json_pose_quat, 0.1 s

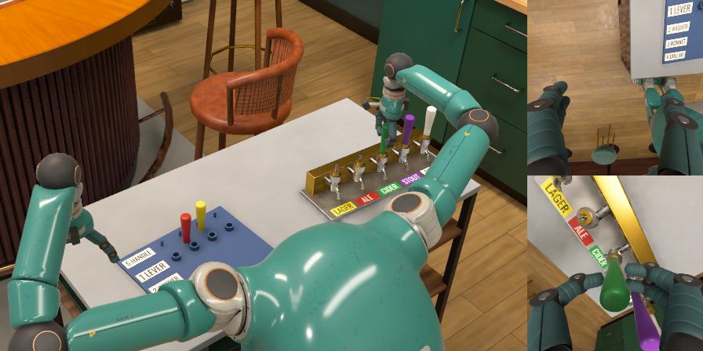R 515 -525 155, 2 0 -100, 91 -41 2, 25, tips 0 -23 129, 12 20 131, -12 19 131. L 277 421 307, -1 -1 -100, 0 -100 1, 126, tips 0 75 145, 12 -74 147, -12 -74 147. Base. Camera -745 634 1335, 67 -41 -62, -50 -87 4
{"right": {"position": [0.515, -0.525, 0.155], "rotation": [0.006, 0.839, 0.543, 0.009], "gripper": 0.025, "thumb": [0.000, -0.023, 0.129], "index": [0.012, 0.020, 0.131], "middle": [-0.012, 0.019, 0.131]}, "left": {"position": [0.277, 0.421, 0.307], "rotation": [0.003, 1.000, 0.000, -0.003], "gripper": 0.126, "thumb": [0.000, 0.075, 0.145], "index": [0.012, -0.074, 0.147], "middle": [-0.012, -0.074, 0.147]}, "base": [0.000, 0.000, 0.000]}

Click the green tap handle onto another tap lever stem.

{"right": {"position": [0.515, -0.524, 0.133], "rotation": [0.001, 0.839, 0.544, 0.000], "gripper": 0.031, "thumb": [0.000, -0.025, 0.129], "index": [0.012, 0.024, 0.131], "middle": [-0.012, 0.024, 0.131]}, "left": {"position": [0.276, 0.421, 0.307]}}
